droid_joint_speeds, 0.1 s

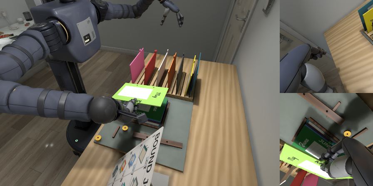R joints 95 79 -105 95 135 -70 96, 476 -304 143, 5 99 -15, -1 -15 -99, 0, tips 14 40 124, 25 52 126, 5 54 125, -10 41 59, -19 35 60. L joints 60 61 -30 115 65 -98 37, 514 325 249, 0 0 -100, -100 0 0, 96, tips 15 12 123, 21 -106 124, 4 -106 125, -12 -107 122, -28 -104 102. Torso joints 629. Base. Camera 634 -723 578, -23 72 -65, 96 29 -2

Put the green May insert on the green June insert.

[-0.04, -0.07, -0.01, -0.05, 0.06, -0.03, 0.06, 1.00, 0.000, 0.000, 0.000, 0.000, 0.000, 0.000, 0.000, 0.000, 0.000, 0.000, 0.000, 0.000, 0.000, 0.000, 0.000, 0.00, 0.00, 0.00, -0.01, 0.00, 0.01, -0.01, 0.00, 0.000, 0.000, 0.000, 0.000, 0.000, 0.000, 0.000, 0.000, 0.000, 0.000, 0.000, 0.000, 0.000, 0.000, 0.000, 0.000, 0.000, 0.000, 0.00]
